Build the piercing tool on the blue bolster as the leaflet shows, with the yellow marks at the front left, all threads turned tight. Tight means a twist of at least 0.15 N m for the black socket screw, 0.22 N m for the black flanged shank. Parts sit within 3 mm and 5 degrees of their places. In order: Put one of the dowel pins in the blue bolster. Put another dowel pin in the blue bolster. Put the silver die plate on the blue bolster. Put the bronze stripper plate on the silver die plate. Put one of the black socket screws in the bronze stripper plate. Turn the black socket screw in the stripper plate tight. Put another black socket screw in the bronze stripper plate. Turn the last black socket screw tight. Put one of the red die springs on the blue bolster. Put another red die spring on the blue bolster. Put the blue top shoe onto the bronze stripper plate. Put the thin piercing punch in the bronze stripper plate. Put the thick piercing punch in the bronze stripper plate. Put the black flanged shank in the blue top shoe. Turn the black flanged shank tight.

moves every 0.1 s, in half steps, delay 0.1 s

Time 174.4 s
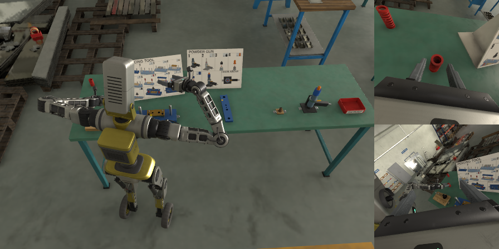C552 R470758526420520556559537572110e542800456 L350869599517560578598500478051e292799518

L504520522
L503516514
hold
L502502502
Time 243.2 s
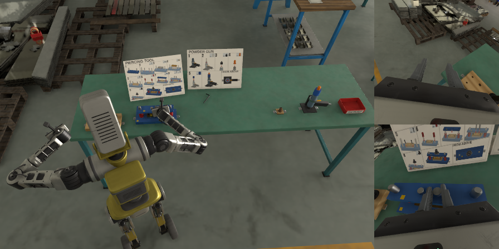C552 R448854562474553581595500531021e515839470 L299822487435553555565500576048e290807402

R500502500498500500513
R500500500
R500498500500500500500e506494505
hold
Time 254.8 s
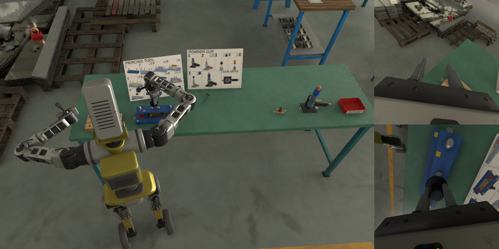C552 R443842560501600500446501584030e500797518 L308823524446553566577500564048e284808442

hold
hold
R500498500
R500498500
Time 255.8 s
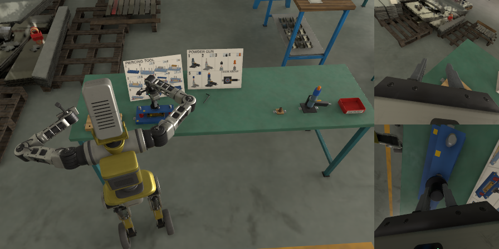C552 R443849560500600500446500584030e501800518 L308823524446553566577500564048e284808442

R500506500
hold
hold
R500500500500544500500
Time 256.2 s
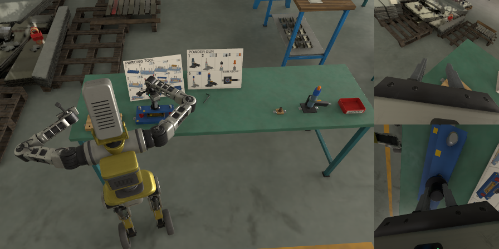C552 R443850560500600500446500584030e501800517 L308823524446553566577500564048e284808442

R500500500500588500500
R500500500500604500500
R500500500500606500500
R500500500500608500500
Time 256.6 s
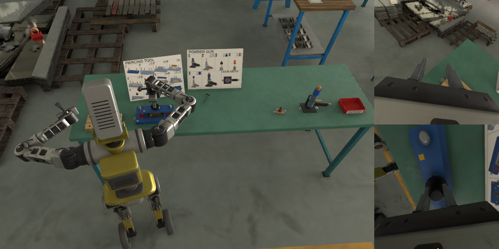C552 R443850560500600500505500600030e501801517 L308823524446553566577500564048e284808442

R500500500500606500500e498496502
R500500500500606498500
R500500500500608498500
R500500500500608498500
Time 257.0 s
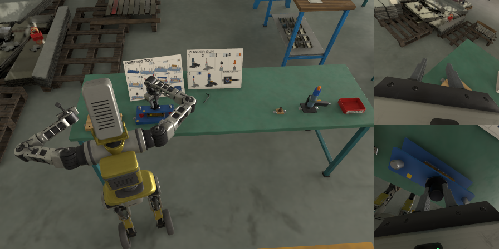C552 R443850560500600500575500566030e501801518 L308823524446553566577500564048e284808442

R500500500500606498500
R500500500500606498500
R500500500500606498500
R500500500500606498500
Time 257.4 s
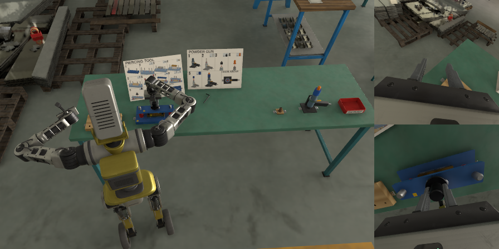C552 R443850560500600500600500492030e501802517 L308823524446553566577500564048e284808442

R500500500500608498500
R500500500500608498500
R500500500500606498500
R500500500500606498500e500498500
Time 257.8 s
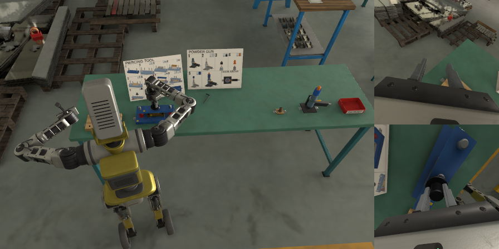C552 R443850560500600500563500423030e500803517 L308823524446553566577500564048e284808442

R500500500500606498500
R500500500500606498500
R500500500500600500500
R500500500500564500500
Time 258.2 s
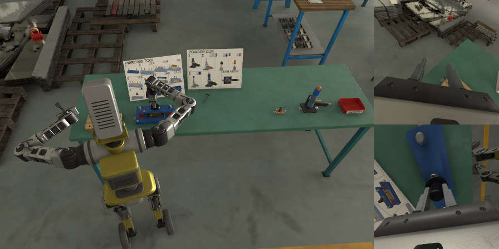C552 R443850560499600500489500401030e500804517 L308823524446553566577500564048e284808442

hold
hold
hold
R500502500500500498510
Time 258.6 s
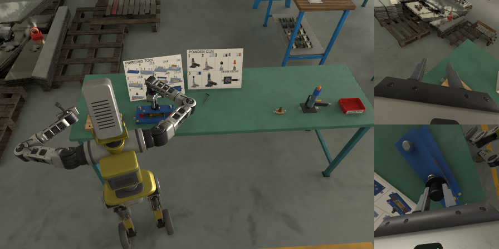C552 R443850560499600500471500404030e500804517 L308823524446553566577500564048e284808442

hold
R500500500500500500500
hold
R500500500500476500500
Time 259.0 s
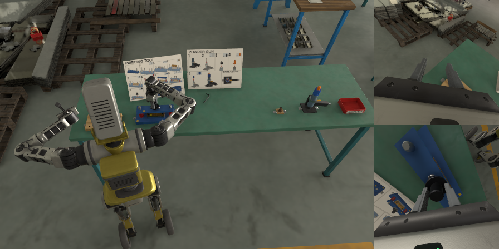C552 R443850560500600500471500404040e500804517 L308823524446553566577500564048e284808442

R500500500500434500500
R500500500500404500500
R500500500500394500500
R500500500498394500500
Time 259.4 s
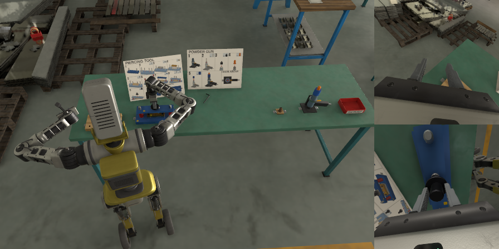C552 R443850560500600500523500403040e500804517 L308823524446553566577500564048e284808442

R500500500498394500500
R500500500500394500500
R500498500500394500500
R500498500500394500500e502490500
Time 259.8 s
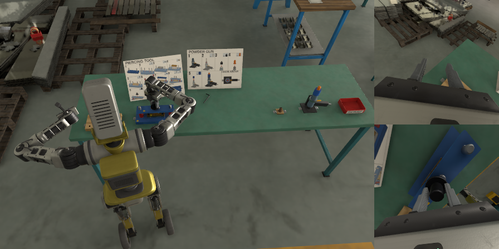C552 R443850560500600499585500448040e500803517 L308823524446553566577500564048e284808442

R500500500500394500500
R500500500500394500500
R500500500500394500500
R500500500500394500500
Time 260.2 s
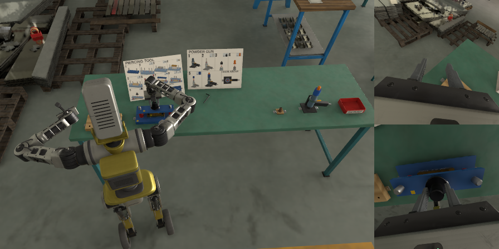C552 R443850560501600500597499525040e500802518 L308823524446553566577500564048e284807442

R500500500500394500500
R500500500500392500500
R500500500500392500500
R500500500498394500500
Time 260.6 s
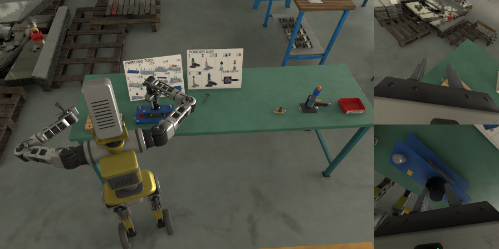C552 R443850560501600500549499587040e500801517 L308823524446553566577500564048e284808442

R500498500498394500500
R500500500500394500500
R500500500500394500500
R500500500500394500500e502492500
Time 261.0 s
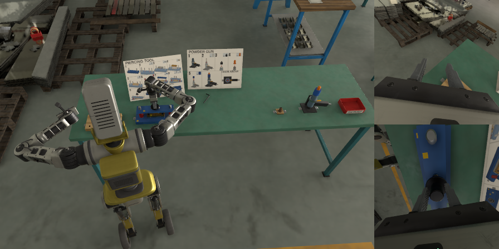C552 R443850560501600501472500596040e501801517 L308823524446553566577500564048e284807442

R500500500498394500500
R500498500498394500500
R500500500500394500500
R500500500500394500500
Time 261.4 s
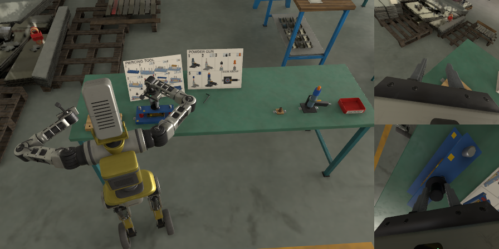C552 R443850560500600500412500547040e501800518 L308823524446553566577500564048e284808442

R500500500500394500500
R500500500500394500500
R500500500500394500500
R500500500500418500500
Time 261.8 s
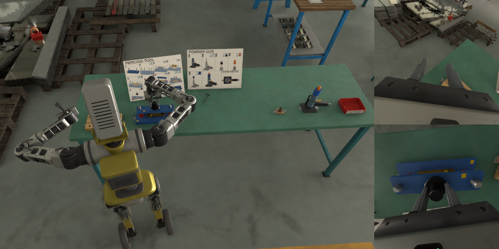C552 R443850560500600501405500470040e501800517 L308823524446553566577500564048e284808442

R500500500500460500500
hold
hold
R500500500500500500460
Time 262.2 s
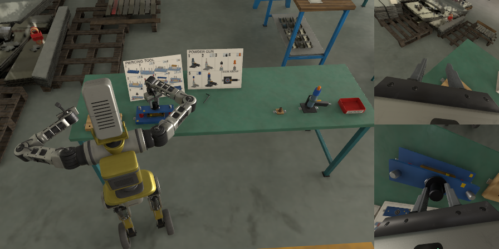C552 R443850560500600501417500445040e501800517 L308823524446553566577500564048e284808442

hold
hold
hold
R500500500500524500500
R500500500500566500500e498496502
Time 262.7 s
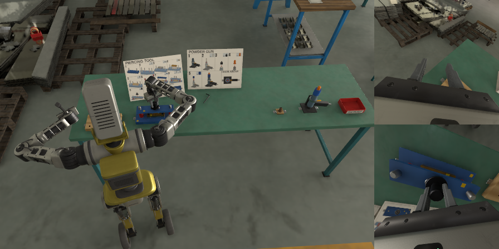C552 R443850560500600501417500445030e501800517 L308823524446553566577500564048e284808442

R500500500500596500500
R500500500500606500500
R500500500500608500500
R500500500500606500500
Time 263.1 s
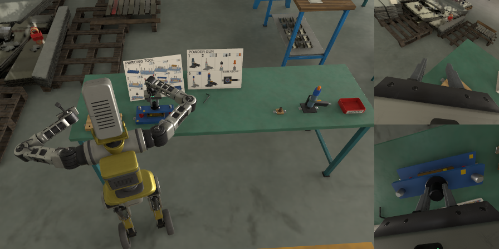C552 R443850560500600500400500504030e501799517 L308823524446553566577500564048e284808442

R500500500500606500500
R500500500500608500500
R500500500500608500500
R500500500502606500500e502494500
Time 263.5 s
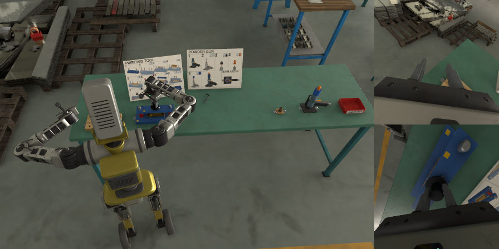C552 R443850560500600500433500575030e501801517 L308823524446553566577500564048e284808442

R500500500502606500500
R500500500500606500500
R500500500500606498500
R500500500502608498500
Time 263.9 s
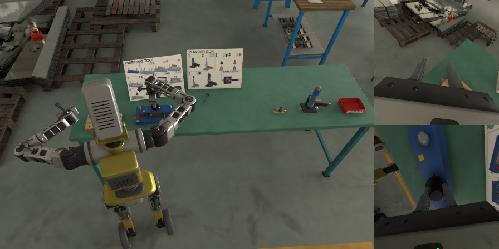C552 R443850560500600500507500600030e501800518 L308823524446553566577500564048e284808442

R500500500502608498500
R500500500500606498500
R500500500500606498500
R500500500500606498500
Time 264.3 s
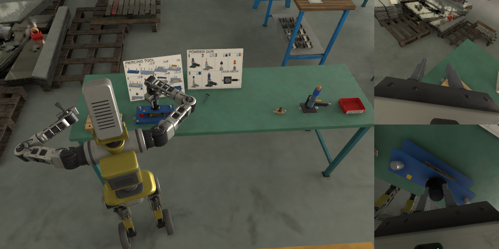C552 R443850560500600499577500564030e501801518 L308823524446553566577500564048e284808442

R500500500500606498500
R500500500500608498500
R500500500500608498500
R500500500500606498500
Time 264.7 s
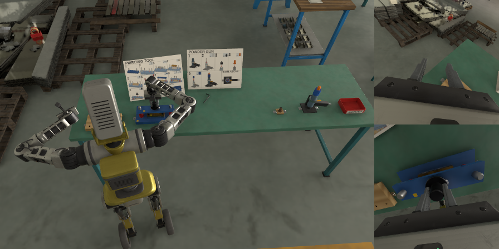C552 R443850560500600500599500490030e501803517 L308823524446553566577500564048e284808442

R500500500500606498500
R500500500500606498500e500496500
R500500500500608498500
R500500500500608498500
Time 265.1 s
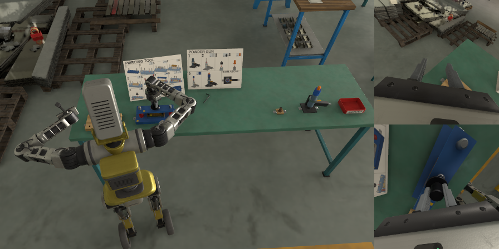C552 R443850560499600500562500422030e501803517 L308822524446553566577500564048e284808442

R500500500500606498500
R500500500500606498500
R500500500500582500500
R500500500500540500500
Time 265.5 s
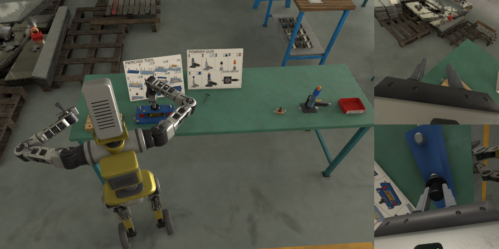C552 R443850560500600500487500401030e501804517 L308823524446553566577500564048e284808442

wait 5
R498500500
hold
hold
R498500500500500500511
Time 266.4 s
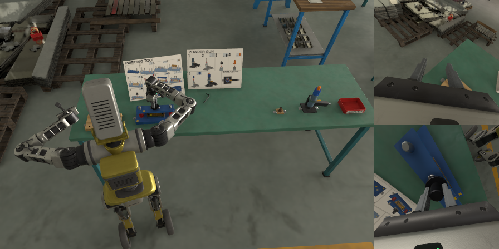C552 R443850560500600500470500405030e500804517 L308823524446553566577500564048e284808442

hold
hold
hold
R502502500500476498500
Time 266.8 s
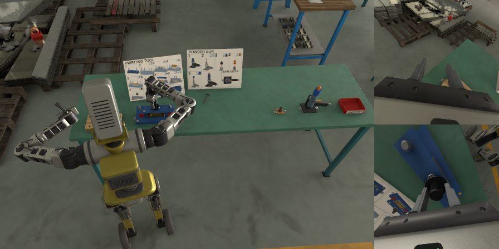C552 R442850560500600500470500405041e500804517 L308823524446553566577500564048e284808442

R502502500500434498500
R500500500498404500500
R500500500498396500500
R500500500500394500500
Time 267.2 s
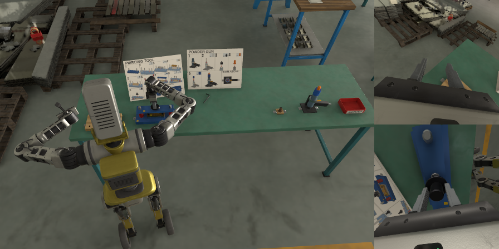C552 R443850560500600500521500402041e500804517 L308823524446553566577500564048e284808442

R500498500500394500500
R500498500500394500500
R500500500500392500500
R500500500500392500500e500490502
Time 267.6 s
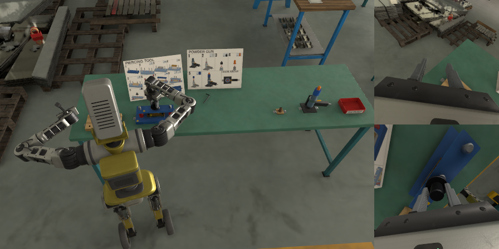C552 R443850560500600500585500447041e500803517 L308823524446553566577500564048e284808442

R500500500500394500500
R500500500500394500500
R500500500498394500500
R500500500498394500500
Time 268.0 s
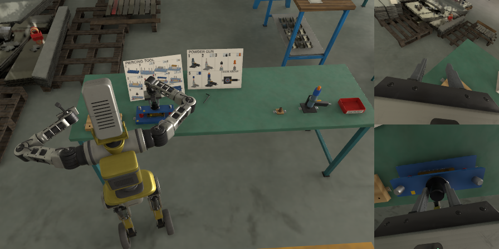C552 R443850560501600500597499524041e500802517 L308823524446553566577500564048e284808442

R500500500500394500500
R500500500500392500500
R502500500500392500500
R500500500500394500500
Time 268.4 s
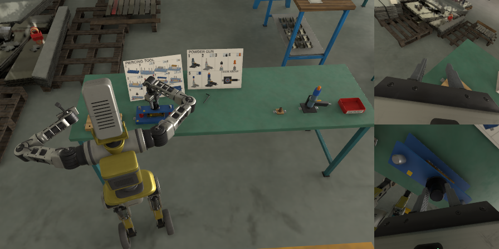C552 R443850560501600500550499587041e500801518 L308823524446553566577500564048e284808442

R500500500500394500500
R500500500498394500500
R500500500498394500500
R500500500500394500500e502490500
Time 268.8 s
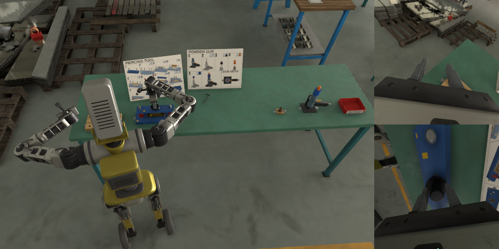C552 R443850560501600500473500596041e501801518 L308823524446553566577500564048e284808442

R500500500500392500500
R500500500500392500500
R500500500500394500500
R500500500500394500500
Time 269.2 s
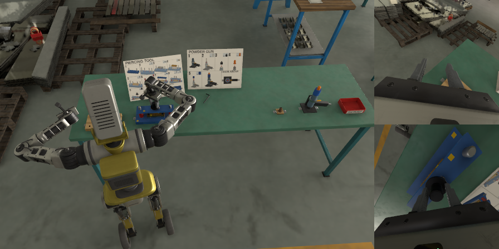C552 R443850560500600501412500547041e501800517 L308823524446553566577500564048e284808442

R500500500500394500500
R500500500498394500500
R500500500498394498500
R500500500500416498500
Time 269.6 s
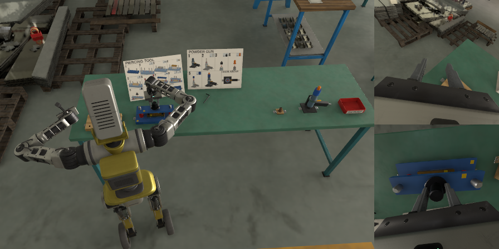C552 R443850560500600500405500470041e501800517 L308823524446553566577500564048e284808442

R500500500500460500500
R500500500500490500500
hold
R500500500500500500460
